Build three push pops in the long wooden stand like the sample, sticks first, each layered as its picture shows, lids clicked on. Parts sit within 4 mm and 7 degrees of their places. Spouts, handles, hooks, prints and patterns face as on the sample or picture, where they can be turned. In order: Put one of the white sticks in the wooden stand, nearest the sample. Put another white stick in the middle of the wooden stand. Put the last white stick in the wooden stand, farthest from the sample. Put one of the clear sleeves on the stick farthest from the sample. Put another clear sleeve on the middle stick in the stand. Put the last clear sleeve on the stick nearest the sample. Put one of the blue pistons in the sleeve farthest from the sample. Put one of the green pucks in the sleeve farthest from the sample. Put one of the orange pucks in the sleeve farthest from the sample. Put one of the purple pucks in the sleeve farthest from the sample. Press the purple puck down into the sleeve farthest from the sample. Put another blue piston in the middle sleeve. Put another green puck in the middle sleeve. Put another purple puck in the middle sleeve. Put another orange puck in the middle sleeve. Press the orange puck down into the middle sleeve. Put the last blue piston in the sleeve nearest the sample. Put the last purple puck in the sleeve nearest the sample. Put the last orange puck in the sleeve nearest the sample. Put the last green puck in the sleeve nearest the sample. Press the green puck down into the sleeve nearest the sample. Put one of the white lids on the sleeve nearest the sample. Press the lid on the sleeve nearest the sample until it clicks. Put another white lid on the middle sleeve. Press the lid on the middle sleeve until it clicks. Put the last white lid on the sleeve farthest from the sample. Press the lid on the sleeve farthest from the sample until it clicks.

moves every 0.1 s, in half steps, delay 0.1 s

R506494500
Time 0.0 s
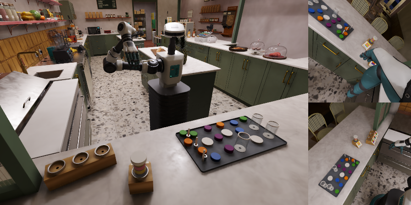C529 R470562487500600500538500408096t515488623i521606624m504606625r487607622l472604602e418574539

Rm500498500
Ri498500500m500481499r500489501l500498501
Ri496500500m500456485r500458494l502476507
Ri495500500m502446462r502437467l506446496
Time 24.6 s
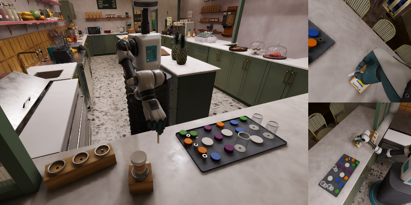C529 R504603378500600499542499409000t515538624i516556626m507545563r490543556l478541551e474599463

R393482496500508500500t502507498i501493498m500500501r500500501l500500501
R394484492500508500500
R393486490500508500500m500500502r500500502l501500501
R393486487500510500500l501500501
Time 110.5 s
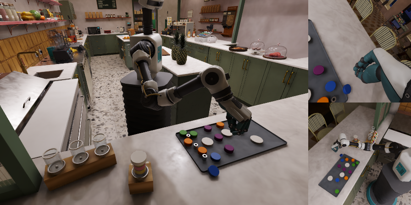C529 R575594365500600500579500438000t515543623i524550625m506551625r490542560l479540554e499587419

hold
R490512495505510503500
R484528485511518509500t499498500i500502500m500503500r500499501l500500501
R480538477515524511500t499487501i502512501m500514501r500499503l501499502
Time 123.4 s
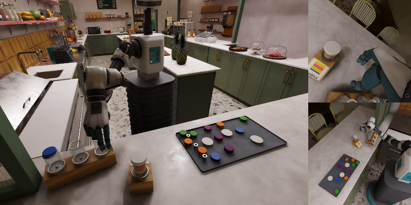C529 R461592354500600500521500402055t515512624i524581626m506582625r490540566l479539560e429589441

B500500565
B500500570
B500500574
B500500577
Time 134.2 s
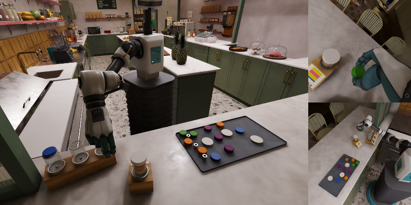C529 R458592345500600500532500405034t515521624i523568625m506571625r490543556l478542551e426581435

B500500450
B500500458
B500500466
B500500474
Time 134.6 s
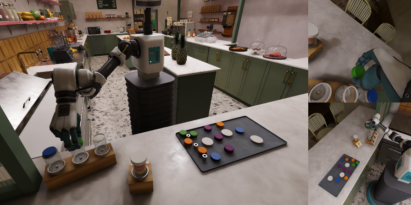C529 R430592353500600500518500402034t515521624i523568625m506571625r490543556l478542551e412581447

B500500482
B500500490
hold
hold
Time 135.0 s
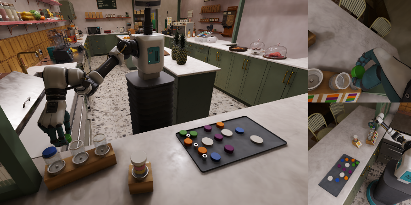C529 R420592357500600500512500401034t515521624i523568625m506571625r490543556l478542551e407581452

hold
hold
hold
R482498500500502500500
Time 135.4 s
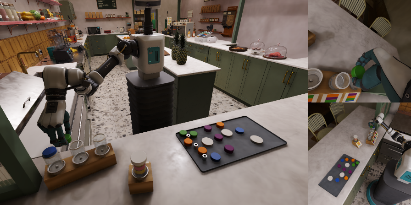C529 R420592357500600500512500401034t515521624i523568625m506571625r490543556l478542551e408581452

R462500496500504500500
R442502492500508500500
R433504490500510500500
R441508491500508500500
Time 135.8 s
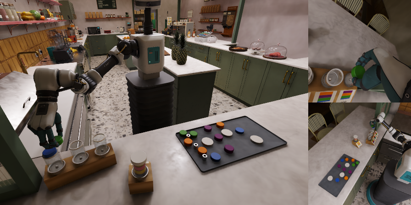C529 R410593355500600500508500400034t515521624i523568625m506571625r490543556l478542551e405579452

R459510496500506500500
R482506500
hold
R503496503498500501500
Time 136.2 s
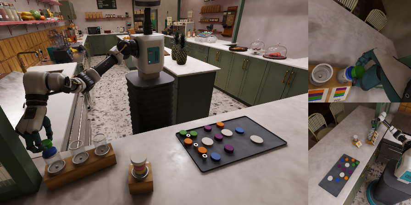C529 R403596354500600500504500400034t515521624i523568625m506571625r490543556l478542551e403576453

hold
R503498503t501520496i499491498m500488496
R506510500t503533489i499485495m499482493r500500501l500500501
R510522499t504540485i498482494m499479491
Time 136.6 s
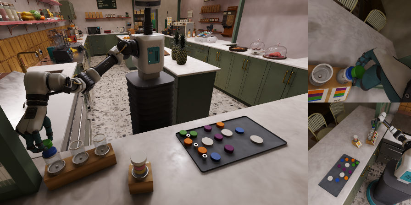C529 R403596354500600500504500400034t515521624i523568625m506571625r490543556l478542551e403577453

R508524501t504541484i497481494m499477491
R504520502i497481494r500500499l501500499
R501518504
R501522504
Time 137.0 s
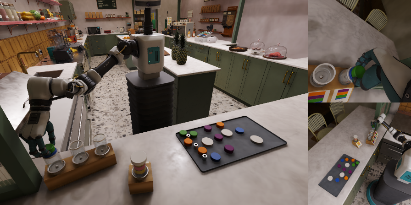C529 R404601353500600499504499400032t515522624i524567625m505571625r490543556l478542551e404579453

R500516503
hold
hold
hold
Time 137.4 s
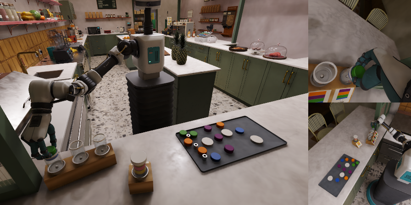C529 R404603353500600500504500400032t516522624i524567625m505571625r490543556l478542551e404580454

Rt501522494i499490497m501488496
Rt499500500i500499500m500499500
R503500503t500498500i500502500m500502500
Rt500497500i500504500m499504500
Rt500492500i500512500m500511500r500499502l500499501
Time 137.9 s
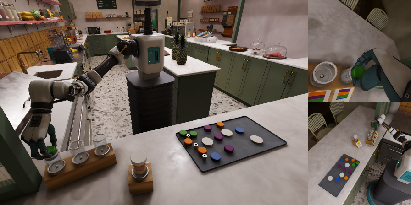C529 R404604353500600500504500400037t515519624i524569625m505572625r490543556l478542551e404580454

Rt500490500i500513500m501514500r500497503l500498505
Rt500494500i500508500m502513500r500498506l500499504
Rt500499500m502508500r500499504l501498504
R503486503m501498500l501499504
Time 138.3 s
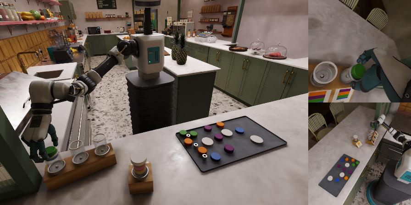C529 R404604353500600500504500400058t515511624i524581625m506585625r490540560l478540554e403580454

R501464504m500494500r500500502l501500504
R511452506500496500500t500501500r500500502
R529458512500488500500r500500502
R551468519500480500500r500500502l500500501
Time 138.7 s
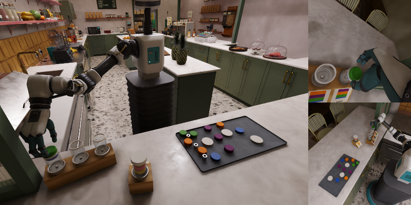C529 R405598354500600500506500400055t515512624i524581625m506582625r490540563l479539559e403578453

R572476527500472500500r500500502
R586486531500466500500
R591492534500464500500
R591496534502464499500
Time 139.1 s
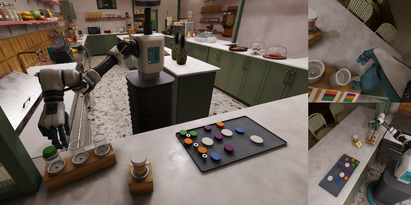C529 R421594359499600500528500404055t515512624i524581625m506582625r490540566l479539560e403579454

R591500534502464499500
R593504533502462499500
R591506531500464500500
R593508533499464498500
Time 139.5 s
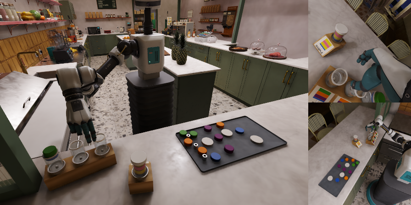C529 R440595366500600500553500415054t515512624i524581625m506582625r490540566l479539560e408584453

R593510533499464498500
R591510531500464500500
R593512533500464500500
R593516533502464499500
